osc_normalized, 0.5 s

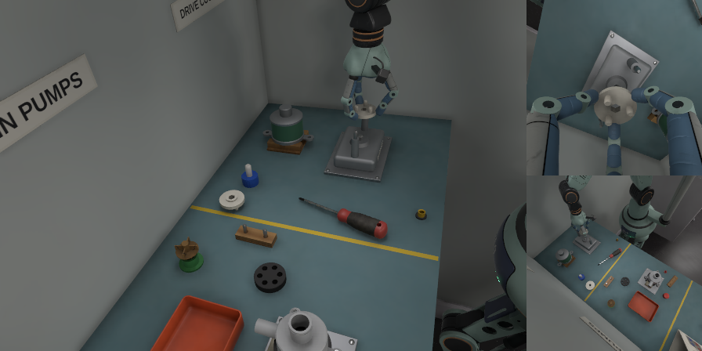R 371 -177 1017, -1 1 -100, 100 -2 -1, 49, tips 0 -31 145, 29 16 146, -29 17 146. Base. Camera 241 622 1473, 36 -70 -62, -92 -37 -11

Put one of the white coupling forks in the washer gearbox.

[0.025, -0.017, -0.153, -0.006, -0.010, 0.013, 0.52, 0.000, 0.000, 0.000, 0.000, 0.000, 0.000, 0.000, 0.000, 0.000, 0.000, 0.000, 0.000]
